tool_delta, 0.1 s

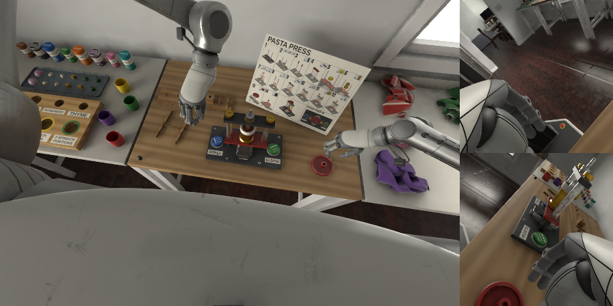R 406 672 293, -1 100 0, -96 -1 29, 35, tips 14 26 134, 25 77 135, 7 76 136, -11 43 71. L -100 473 341, 0 100 1, 41 -1 91, 29, tips 15 -28 134, 25 -73 135, 7 -73 135, -11 -44 71. Base. Head 9 66. Camera 1581, 0 91 41, 100 0 0

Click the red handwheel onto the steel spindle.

R509502534501500487500t500500500i500499500m500500500r500500500 L541471506500500481501t500500500i500501499m500500500r500500500 B500500500
